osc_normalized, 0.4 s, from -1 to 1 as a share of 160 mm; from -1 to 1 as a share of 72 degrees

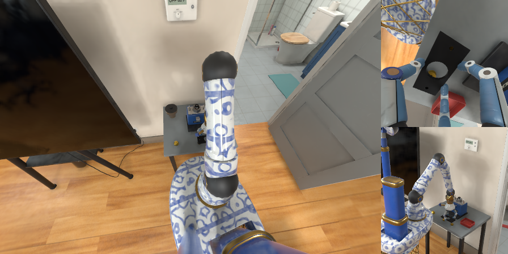R 376 -125 717, 0 0 -100, 98 -20 0, 66, tips 0 -51 147, 31 18 146, -31 18 146. Base. Camera 7 127 1476, 53 -19 -83, -34 -94 0

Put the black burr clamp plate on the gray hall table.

[-0.001, 0.000, -0.165, 0.000, 0.000, 0.000, 0.29, 0.000, 0.000, 0.000, 0.000, 0.000, 0.000, 0.000, 0.000, 0.000, 0.000, 0.000, 0.000]
